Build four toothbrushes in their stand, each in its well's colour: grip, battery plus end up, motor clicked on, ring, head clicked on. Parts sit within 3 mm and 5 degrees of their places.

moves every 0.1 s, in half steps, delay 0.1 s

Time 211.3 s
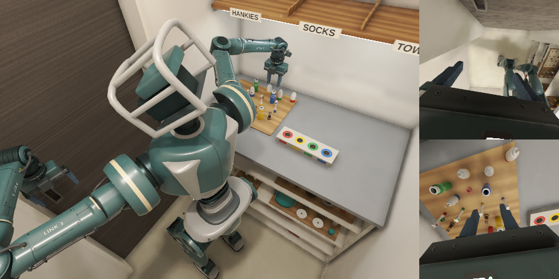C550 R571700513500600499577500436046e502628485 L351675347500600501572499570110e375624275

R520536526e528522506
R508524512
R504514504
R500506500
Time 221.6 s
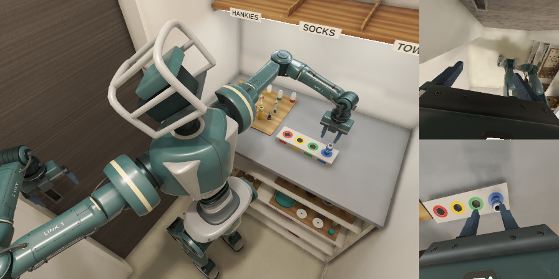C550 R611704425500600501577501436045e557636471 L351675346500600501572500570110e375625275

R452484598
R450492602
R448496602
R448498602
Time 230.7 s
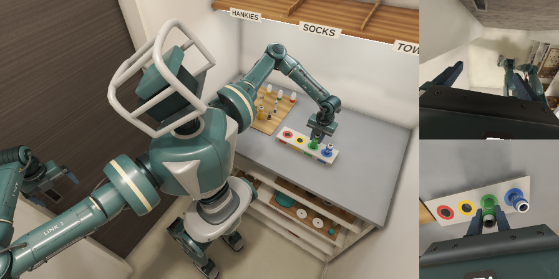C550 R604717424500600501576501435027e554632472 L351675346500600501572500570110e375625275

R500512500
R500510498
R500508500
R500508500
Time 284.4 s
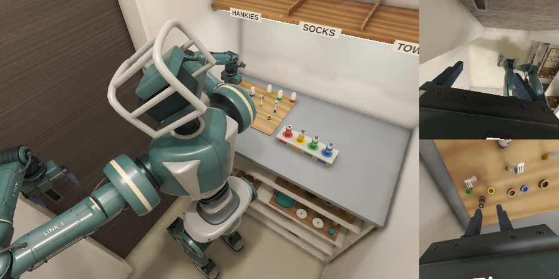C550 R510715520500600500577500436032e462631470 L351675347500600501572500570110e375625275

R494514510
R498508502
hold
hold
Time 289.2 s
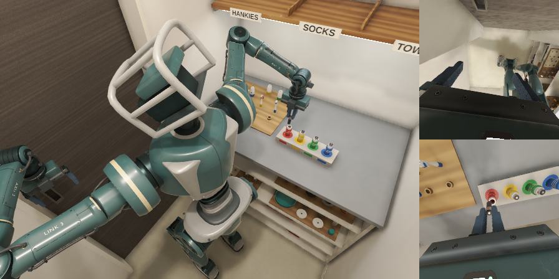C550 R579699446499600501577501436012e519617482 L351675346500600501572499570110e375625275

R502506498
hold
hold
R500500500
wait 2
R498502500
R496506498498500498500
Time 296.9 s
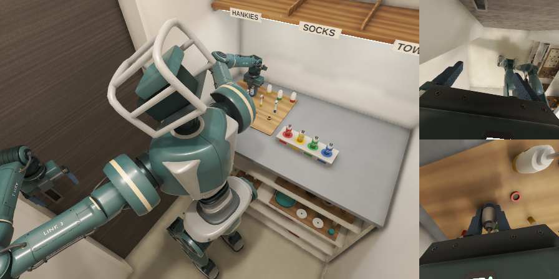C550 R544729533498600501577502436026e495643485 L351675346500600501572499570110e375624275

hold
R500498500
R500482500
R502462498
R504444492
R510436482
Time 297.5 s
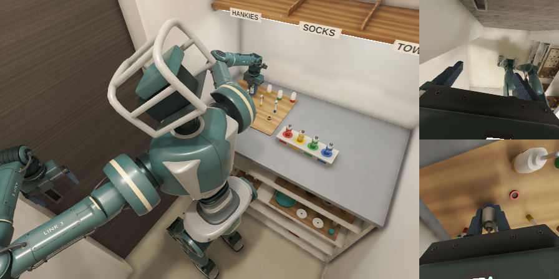C550 R544722532498600501577502436026e494639485 L351675347500600501572500570110e375624275

R522430466e492446494
R534428446e496440492
R546438426e496446490
R552454414e502458492
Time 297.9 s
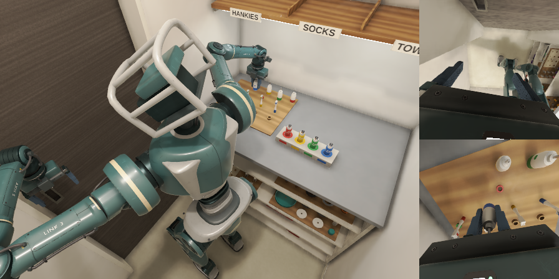C550 R551708521498600501577502436026e492627483 L351675346500600501572500570110e375625275

R556470406e510464494
R558482404e524472498
R560490402e530478500
R560494402e538482502
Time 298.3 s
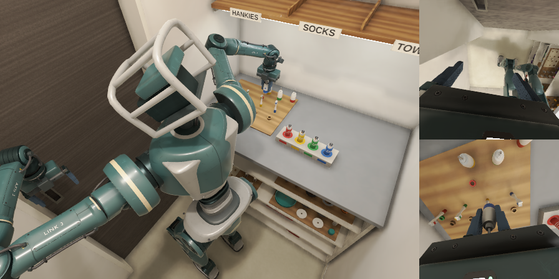C550 R563703501498600501577502436026e497621483 L351675346500600501572500570110e375625275

R558496404e544486502
R558496404e550490502
R560496402e556494502
R560496402e564496500
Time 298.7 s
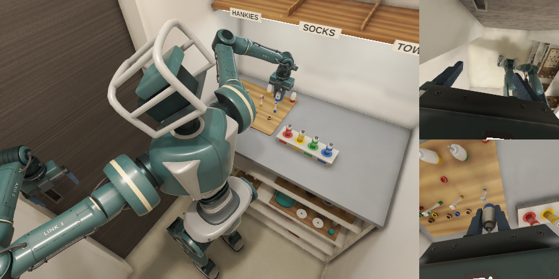C550 R576702480498600501577502436026e508618483 L351675347500600501572499570110e375625275

R560496402e568500498
R560496404500500498500e572504496
R558496404
R558496402
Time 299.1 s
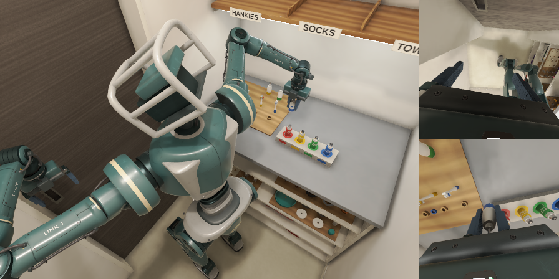C550 R587702462499600502577502436026e524619482 L351675347500600501572499570110e375624275

R558496402
R560496404
R560498404
R558498404
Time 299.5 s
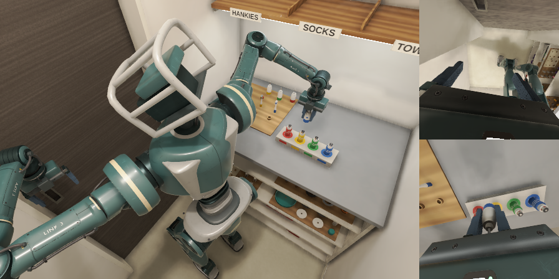C550 R602701438499600501577502436026e542625478 L351675347500600501572499570110e375624275

R556500408
R552500414
R544502426
R536506440
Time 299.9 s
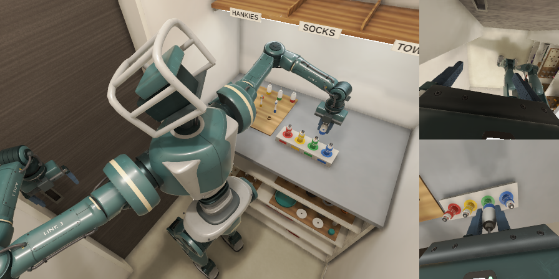C550 R613701420499600501577502436026e558634469 L351675346500600501572499570110e375624275

R528510456
R518512472
R508510486
R502508496
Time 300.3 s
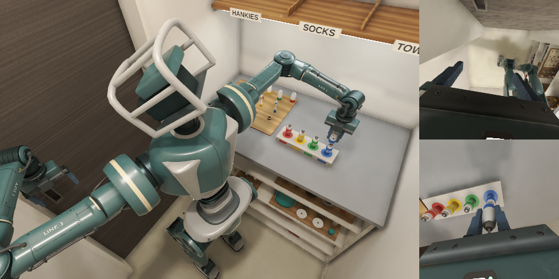C550 R617704413499600501577501436026e564638465 L351675346500600501572499570110e375624275

hold
hold
hold
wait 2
R500502500504500498500
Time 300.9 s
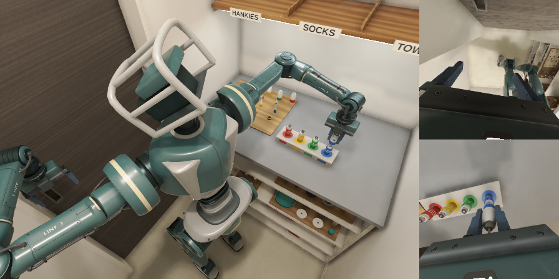C550 R617704413499600501577501436026e564638465 L351675347500600501572500570110e375624275

R500506500508500492500
R498508500512500488500
R498508500514500488500
R498508498514500490500
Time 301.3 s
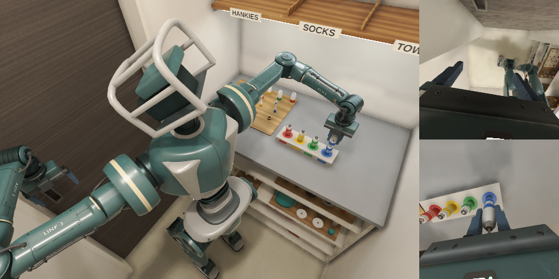C550 R617705413506600508577501436026e564639464 L351675346500600501572500570110e375624275

R498508496512500490500
R498508496510500492500
R496510496
R498510498
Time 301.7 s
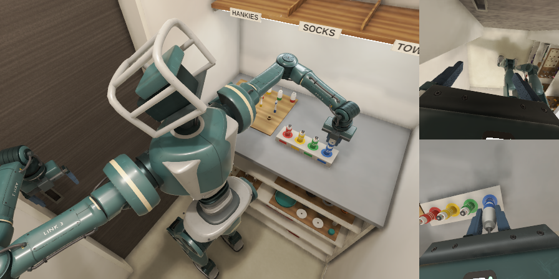C550 R616708412512598516577501436026e566640463 L351675346500600501572499570110e375624275

R502508504
R504506508498500502500
R504506506492500506500
R504506502484500512500
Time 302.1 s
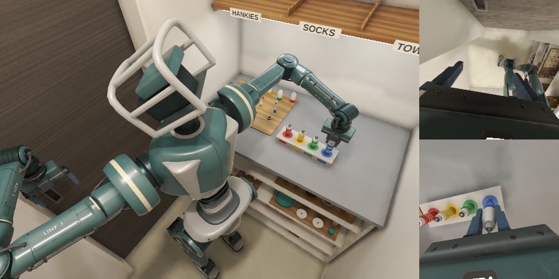C550 R617709413510599514577501436026e565639463 L351675346500600501572499570110e375624275

R502506500480500516500
R500506502482500516500
R500508502488500510500
R500510500
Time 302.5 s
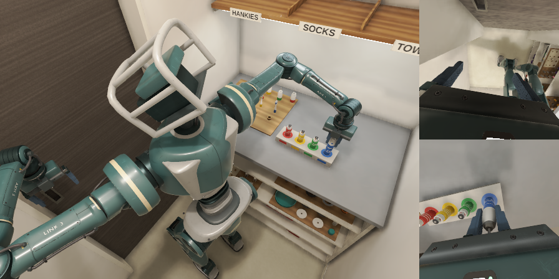C550 R617710414500600502577501436026e565639464 L351675347500600501572500570110e375624275

R500512500
R500512500
R500514500
R500520500
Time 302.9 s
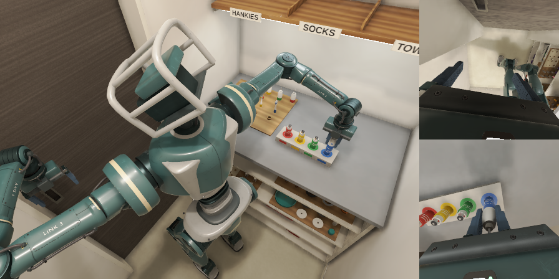C550 R617712413500600501577501436026e565639464 L351675346500600501572499570110e375624275

R500524502
R500526502
R500530502
R500536502
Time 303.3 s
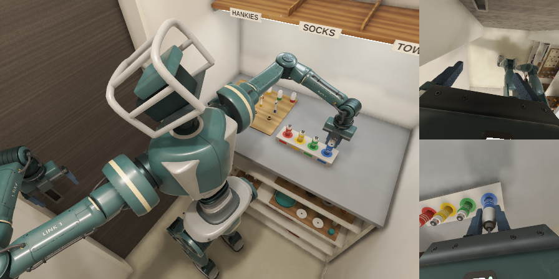C550 R617712413500600501577501436026e565639464 L351675346500600501572499570110e375624275

R504504502500500500500
R502504500
R502504500
hold
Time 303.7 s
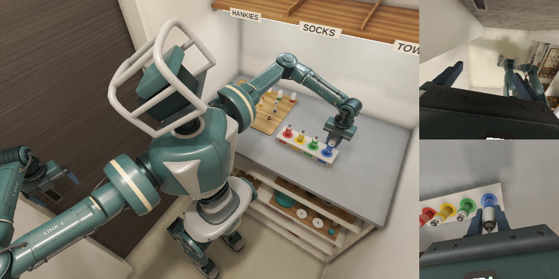C550 R617712413500600501577501436026e565639464 L351675346500600501572499570110e375625275

hold
hold
R500500500
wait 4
R502502500500500500518
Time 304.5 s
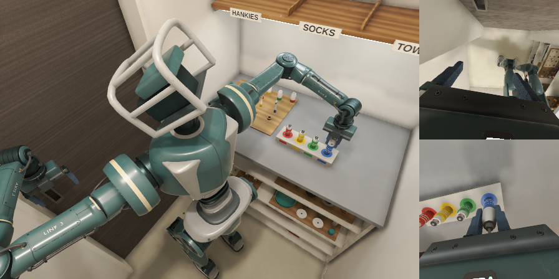C550 R617712413500600501577501436026e565639464 L351675346500600501572500570110e375624275

hold
R500500500
hold
hold
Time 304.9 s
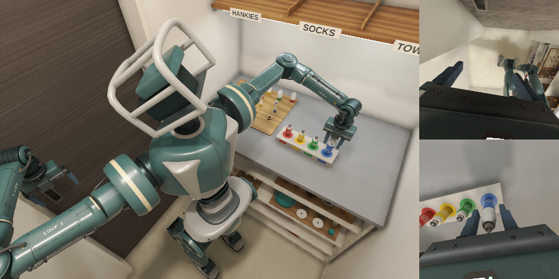C550 R617712413500600501577501436044e565639464 L351675346500600501572500570110e375624275

hold
R500492500
R498476500
R498452500
R498430504
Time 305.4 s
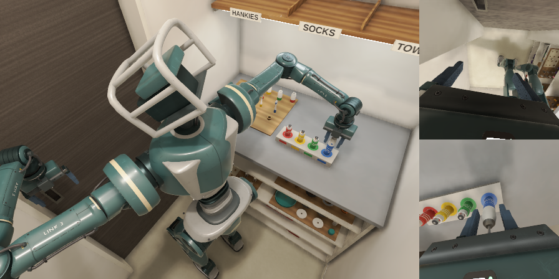C550 R617708413500600501577501436044e564638465 L351675346500600501572500570110e375624275

R496418512
R492418524
R486436544
R480470566
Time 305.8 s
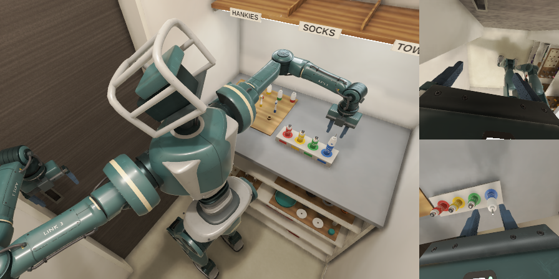C550 R616691417500600501577500436044e559635469 L351675346500600501572500570110e375624275

R474498584
R470512596
R466514604
R466514606
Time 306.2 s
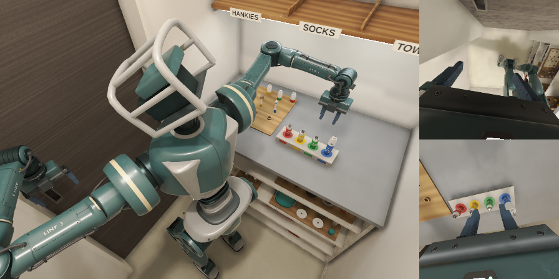C550 R610691436500600501577501436044e545627477 L351675347500600501572500570110e375624275

R468514606502500500500
R468516608
R466516608
R466514608
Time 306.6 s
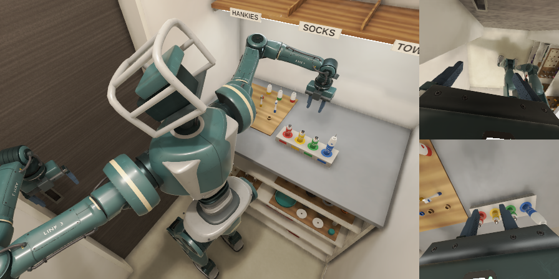C550 R602694462500600501577501436044e531624482 L351675346500600501572500570110e375624275

R468514608
R466514608
R466514606
R468516606
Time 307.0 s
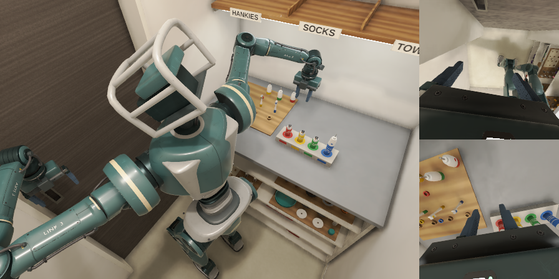C550 R594697485500600501577501436044e521624484 L351675346500600501572500570110e375624275

R468516606
R466518608
R468520604
R470524594e502520504
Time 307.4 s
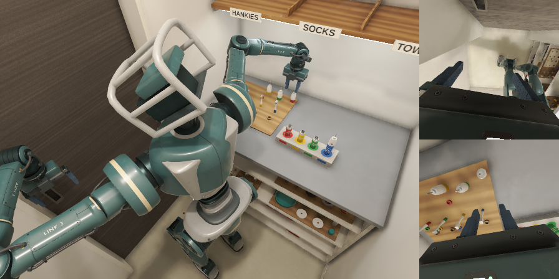C550 R587701507500600501577501436044e518629485 L351675347500600501572499570110e375624275

R476526578e506518502
R484528556
R490524534
R496518516
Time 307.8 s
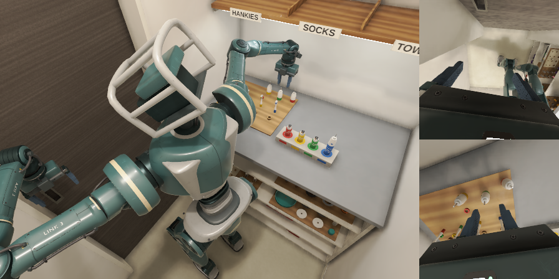C550 R583707520499600501577501436044e519633486 L351675347500600501572499570110e375625275

R500510504
R502504500500502500500
hold
R500500498
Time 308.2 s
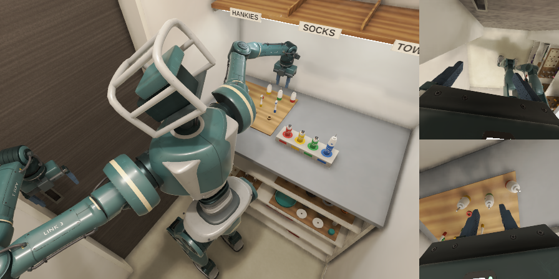C550 R583708521499600501576501435044e520634486 L351675346500600501572499570110e375625275

hold
hold
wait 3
R498500502
hold
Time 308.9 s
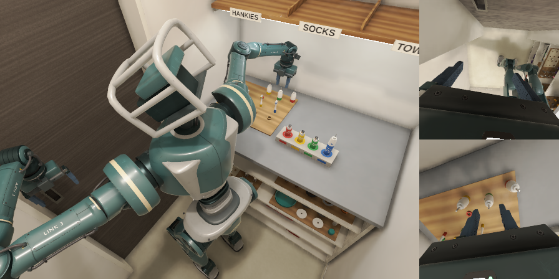C550 R583708521499600501576501435044e519634486 L351675346500600501572500570110e375625275

hold
hold
R500520500
R500542502
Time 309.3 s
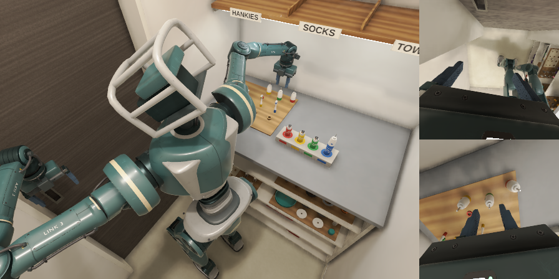C550 R583711521499600501576501435044e519635486 L351675346500600501572499570110e375625275

R500558502
R500564500
R500566500e520528500
R500560500e520526498
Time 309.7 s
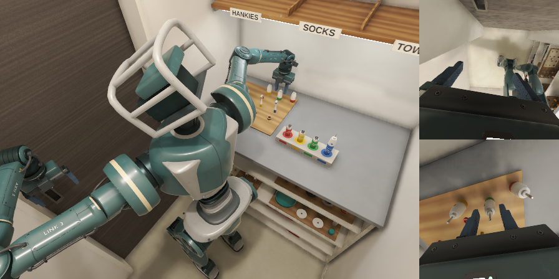C550 R583724521499600501576501435044e522641486 L351675347500600501572499570110e375624275

R500544500
R500528500
R500514500500500502500
hold
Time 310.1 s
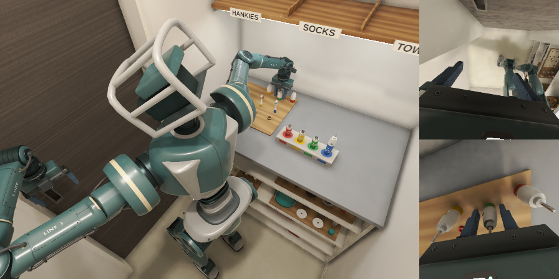C550 R583730521499600501576502435044e524645485 L351675347500600501572499570110e375624275

hold
R498500500500498500460
R498500500500500500460
R500500500500500500460
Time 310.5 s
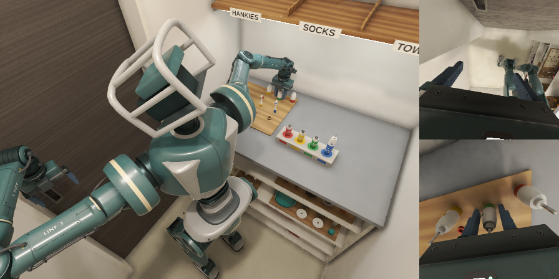C550 R583730521499600501576502435028e524645485 L351675346500600501572500570110e375624275

hold
hold
hold
R500496500
R500486498
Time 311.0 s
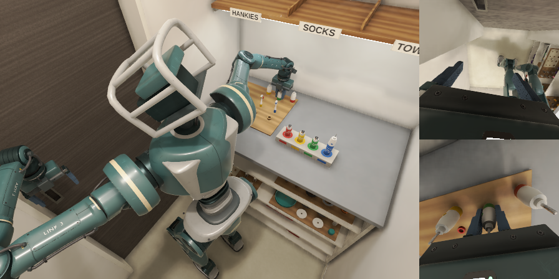C550 R583729521499600501577502436027e524645485 L351675347500600501572500570110e375624275

R500476494
R504470476
R510468458
R514470438
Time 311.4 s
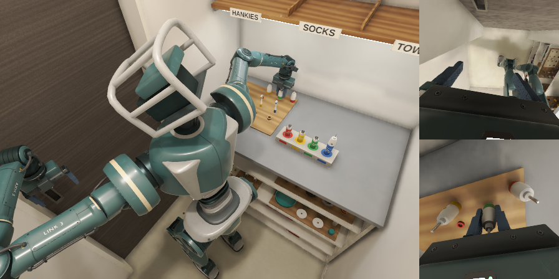C550 R584724516499600501577502436027e522640486 L351675347500600501572500570110e375624275

R516470424
R518472412
R520472404e500464496
R522474400
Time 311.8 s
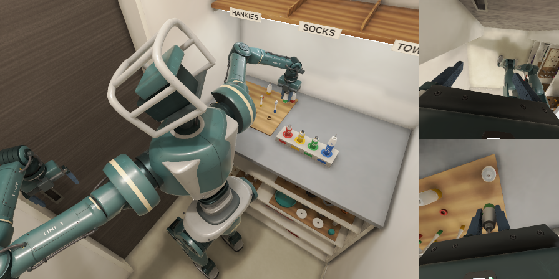C550 R588718498499600502577502436027e520633486 L351675347500600501572500570110e375625275

R522474398
R522476398
R522478398
R522476398
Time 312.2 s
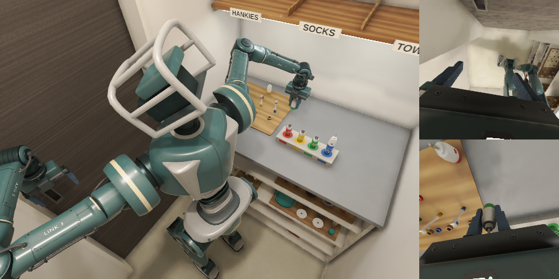C550 R593712474499600501577502436027e524630484 L351675346500600501572500570110e375625275

R522476398
R522476398
R522478398
R522478398
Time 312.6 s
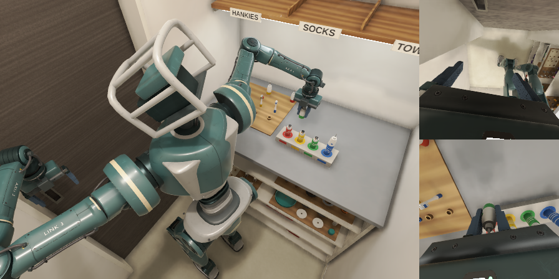C550 R598707452499600501577502436027e532630482 L351675346500600501572499570110e375625275

R522480400
R520482408
R518486414
R516490428
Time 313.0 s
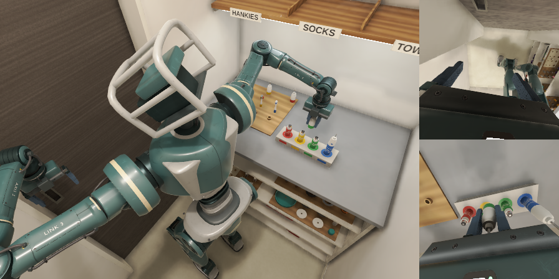C550 R602703432499600501577502436027e544632478 L351675346500600501572499570110e375625275

R514494440500500498500
R510500458
R506506474
R502508488
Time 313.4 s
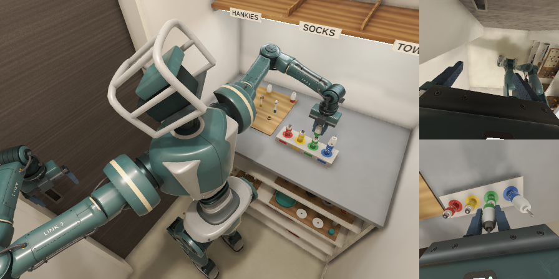C550 R604704424500600501577501436027e551635475 L351675346500600501572499570110e375625275

R500508496
hold
hold
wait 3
R500502500504500498500
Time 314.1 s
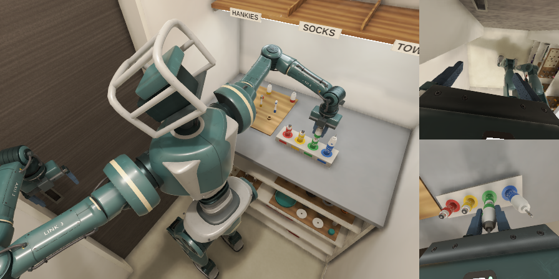C550 R604705424500600501577501436027e551635474 L351675346500600501572500570110e375625275

R500506500510500494500
R498508498512500490500
R498508498514500488500
R498508498514500490500
